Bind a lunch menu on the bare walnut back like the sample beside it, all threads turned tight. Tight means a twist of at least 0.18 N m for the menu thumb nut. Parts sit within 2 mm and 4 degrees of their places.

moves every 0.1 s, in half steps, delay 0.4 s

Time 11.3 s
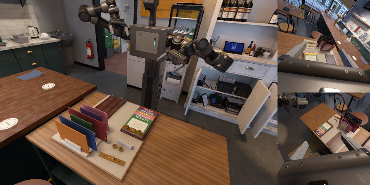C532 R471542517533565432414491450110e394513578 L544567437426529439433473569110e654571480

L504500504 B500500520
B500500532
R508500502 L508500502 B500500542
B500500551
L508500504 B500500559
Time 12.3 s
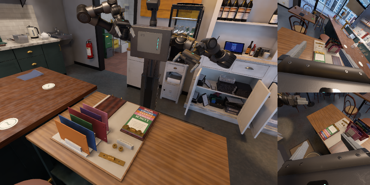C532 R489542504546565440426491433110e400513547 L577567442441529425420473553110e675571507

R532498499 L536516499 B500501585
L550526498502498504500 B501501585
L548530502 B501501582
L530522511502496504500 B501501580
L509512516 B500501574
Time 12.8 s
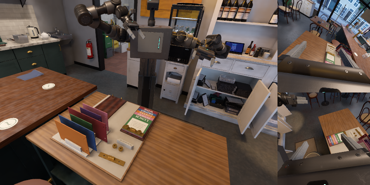C532 R517542493563565458451491413110e425511506 L619564461468529410407475526110e696570555

L497508514 B500501567
L496508504 B499501560
B499501550
L510512494500500502500 B499501541
L510512504 B500501533
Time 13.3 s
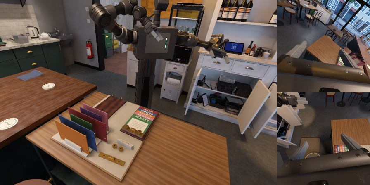C532 R547541492572565476476490403110e452512477 L655566490494529405404474498110e700570599

R505498516 B500501523
B500501512
L517512525498500502500 B504501504
B515501500
L516518503 B529501498
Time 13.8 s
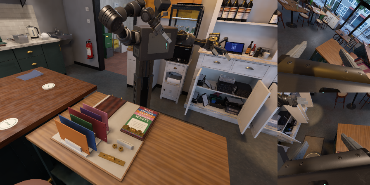C532 R558542490574565485487492401110e470511467 L665566500504530405404474487110e698570622

B543500493
L509518478 B554499490
L495510470 B561499492
R483508477 L483498477 B565499495
L482490491500502498500 B565499495
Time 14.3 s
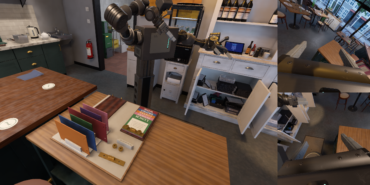C532 R568540485574565485489489401110e475513455 L676567496506528404405473486110e702572613

L492490508 B562499495
B556499497
L532510543 B546499498
L542518550496498504500 B534499499
L534522543 B520499500
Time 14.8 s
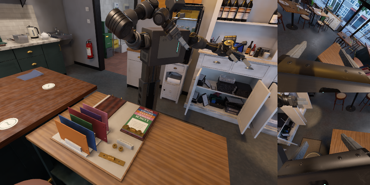C532 R575543445575565486488493401110e486513427 L681565456504531405404475488110e716572579

L507510524 B508499500
B501499497
L447482484 B499499491
L445476476 B500499485
L467482479 B500499478
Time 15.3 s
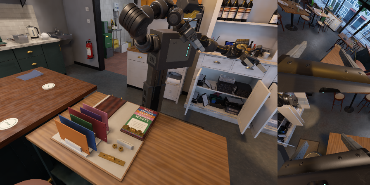C532 R591541442573567484488490401110e490512414 L698570452503529404405471488110e723571566

L504496494500500500500 B500499472
B500499466
R535494529 L535508525 B500499461
B500499455
B500499448
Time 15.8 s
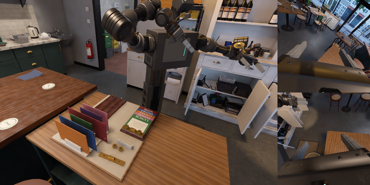C532 R572543435574565480480492402110e480514419 L679566437497530405403474495110e724571552

B500499442
B500499438
B500499433
L508500510 B500499429
R521496519498500502500 B500499427
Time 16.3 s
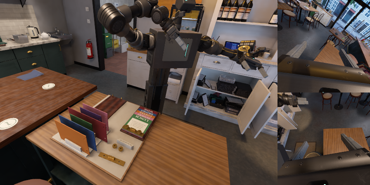C532 R558542437568565466463491408110e460514435 L664567420479529407405473513110e724571524

B500499424
B499498420
R486504501 B499498416
B500498413
B500498411
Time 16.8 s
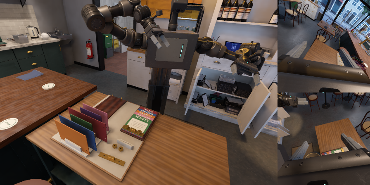C532 R536541443558566451443490419110e438513465 L634567401458529414410473534110e715571484

B500498412
B499498410
L504500504 B498498408
B497498403
B499498404
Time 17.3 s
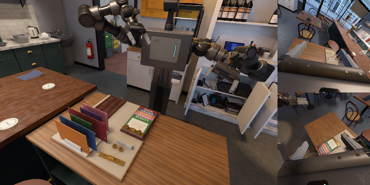C532 R503542457539565435419491442110e421513506 L583567385432529432426473562110e691571441

B499499409
B499498412
B499498412
B499498415
B499498419
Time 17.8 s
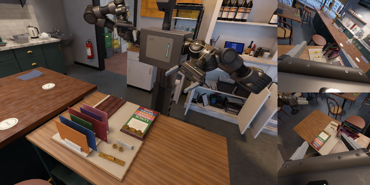C532 R480542479518565427406491469110e418513554 L535567386416529455448473581110e652571406

B500498419
B500498424
B500498428
B499498433
L510498502 B499498437
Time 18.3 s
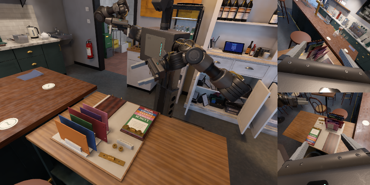C532 R467542506495565424400491498110e429513597 L492567402406529482474473593110e608571386

R510500502 B499498441
B500497445
B500497451
B500497458
L504502498 B499497464
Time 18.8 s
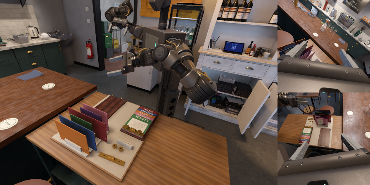C532 R462542532476565428403491524110e446513628 L459567425405529507499473596110e571571380

B499497469
B499497474
R510500498 L508498500 B499497480
R506502500 B499497486
R504502502 L502500500 B498497490
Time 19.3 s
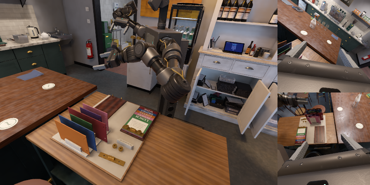C532 R461542546467565432407491536110e460513644 L445567439406529519511473596110e547571380

hold
hold
hold
hold
L505494514
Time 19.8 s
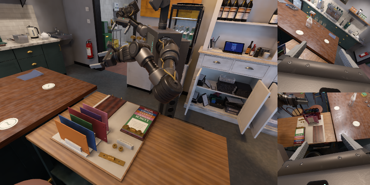C532 R462542548464566434409490540110e465515650 L441567442407529523515473595110e539571381

hold
hold
R504502500
L500498508
hold
